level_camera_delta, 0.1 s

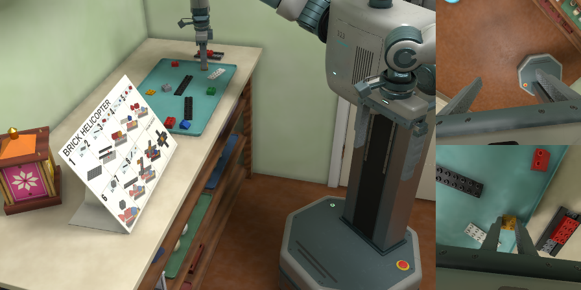R -103 931 1851, 0 100 0, 3 0 100, 31. L 332 651 809, 0 100 0, -51 0 86, 128. Base. Camera 1757, -3 60 80, 100 5 0

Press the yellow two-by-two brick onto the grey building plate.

R501480501500500500469 L500500500500500500500 B500500500
